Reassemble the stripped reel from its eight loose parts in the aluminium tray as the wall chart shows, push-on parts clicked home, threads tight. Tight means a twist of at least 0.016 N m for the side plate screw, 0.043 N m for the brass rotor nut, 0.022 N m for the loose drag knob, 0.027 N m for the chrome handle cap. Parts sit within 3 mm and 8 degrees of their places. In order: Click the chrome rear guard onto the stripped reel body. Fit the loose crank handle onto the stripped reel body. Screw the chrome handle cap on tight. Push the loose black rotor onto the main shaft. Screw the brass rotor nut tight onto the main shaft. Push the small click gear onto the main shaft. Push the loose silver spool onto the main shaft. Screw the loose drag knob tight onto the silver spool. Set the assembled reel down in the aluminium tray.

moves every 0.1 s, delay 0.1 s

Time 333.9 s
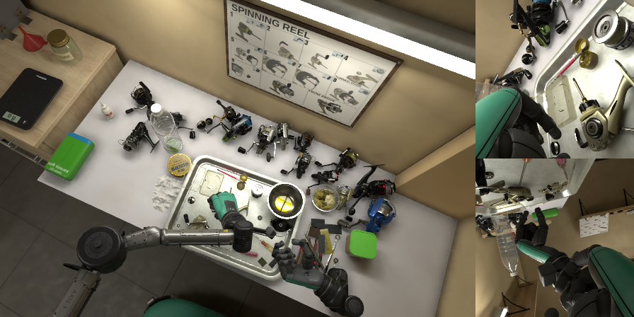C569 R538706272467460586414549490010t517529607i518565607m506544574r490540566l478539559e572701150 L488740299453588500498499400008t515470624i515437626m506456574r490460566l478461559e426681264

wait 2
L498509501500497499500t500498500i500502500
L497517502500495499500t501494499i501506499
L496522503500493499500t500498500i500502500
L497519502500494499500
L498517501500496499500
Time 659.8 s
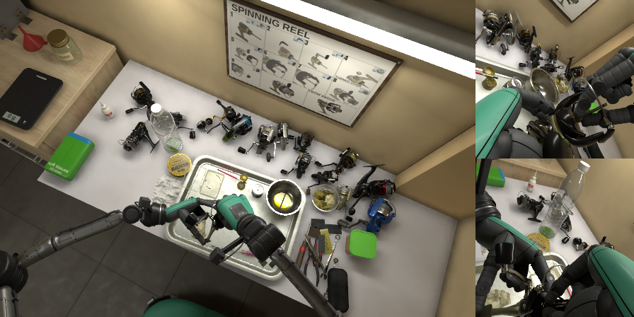C569 R495703287478597498448490584000t513536624i517554624m507544564r490542558l478541553e566670200 L486715282580514442445477419084t515506625i523409626m505404626r490457556l478458551e362692250

R500499500512449501500
R500499500512445501500
R500500500513441501500
R499499500514438501500i500501500m500500502r500499502l500499501
R499500499514437501500t501499500i500503500m500499504l500498502
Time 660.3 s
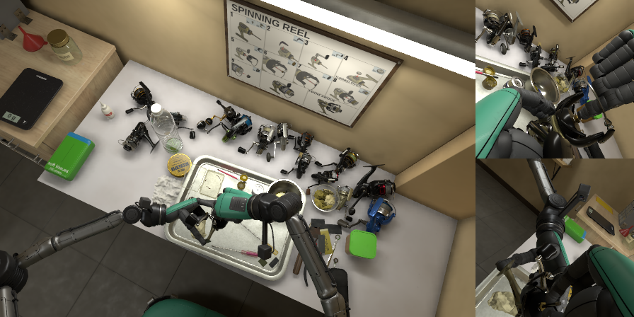C569 R496703287477597498403477505000t513535624i517555624m507544564r490542558l478541553e551677215 L486716282580514442445477420084t515506625i523409626m505404626r490457556l478458551e362692250

R498501499511448500500i499504501m500499505l500499504
R498506499506471499500m500500505r500500502l501499504
R498508499502490498500t502500500m499500506r500500506l501499505
Rt502504499i500498499m499500504r500500505l501499503
R500502499t502507499i501495499m500500499r500501500l500500499
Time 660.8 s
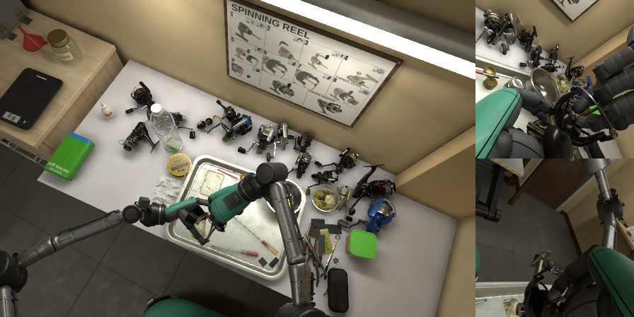C569 R494706287477597498417479448001t514535624i516558625m506543572r490540563l479539559e537674224 L486716282580514442445477420084t513506625i523409626m505404626r490457556l478458551e361693249

Rt501506499i501495499m500500497r500500497l501500497
Rm500500497r500500497
Rt500504499i500496499m500500497r500500497l501501498
R501501500498509499500t500505499m500500497l500500498e511501495
R501501500494527499500m500500497r500500497l500500498
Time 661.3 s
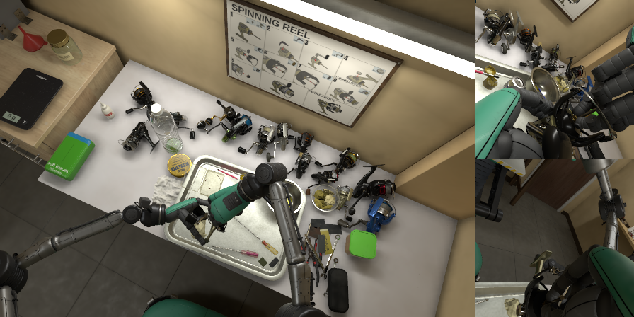C569 R494706286477597498417479449000t515538624i516556625m506543569r490541561l479540556e538674223 L486716282580514442445477420084t512505625i523409626m505404626r490457556l478458551e361693250

R501502500490543499500r500501498l500501498
R501501499489549499500m500501498r500501498e548512466 Lt505461500i500521499
R501501499489551499500
R500501499489551499500t502505499r500501499l500501499
R499502499489550500500e532493468
